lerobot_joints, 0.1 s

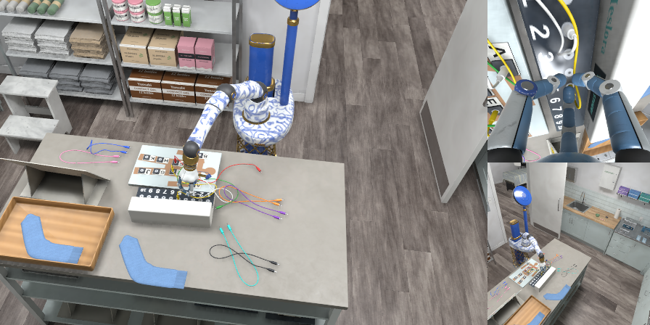R joints 30 51 10 61 -10 55 12, 656 -273 99, 21 -10 -97, 83 -51 24, 11, tips 0 -13 147, 12 7 147, -12 7 147. Torso joints 531. Base. Camera 1872 105 1796, -64 -6 -76, -11 99 1
{"j1.pos": 29.6, "j2.pos": 50.6, "j3.pos": 10.2, "j4.pos": 61.2, "j5.pos": -10.2, "j6.pos": 55.3, "j7.pos": 12.0, "grip.pos": 8, "thumb_x.pos": 0.0, "thumb_y.pos": -12.8, "thumb_z.pos": 146.6, "index_x.pos": 12.1, "index_y.pos": 6.8, "index_z.pos": 146.8, "middle_x.pos": -11.6, "middle_y.pos": 6.9, "middle_z.pos": 146.8, "t1.pos": 530.5, "forward.pos": 0.0, "left.pos": 0.0, "turn_left.pos": 0.0}

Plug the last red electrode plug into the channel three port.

{"j1.pos": 29.8, "j2.pos": 51.8, "j3.pos": 9.8, "j4.pos": 63.4, "j5.pos": -10.3, "j6.pos": 51.9, "j7.pos": 12.1, "grip.pos": 7, "thumb_x.pos": 0.0, "thumb_y.pos": -12.7, "thumb_z.pos": 146.7, "index_x.pos": 11.1, "index_y.pos": 6.8, "index_z.pos": 146.8, "middle_x.pos": -11.4, "middle_y.pos": 6.9, "middle_z.pos": 146.8, "t1.pos": 530.6, "forward.pos": 0.2, "left.pos": 0.0, "turn_left.pos": 0.0}
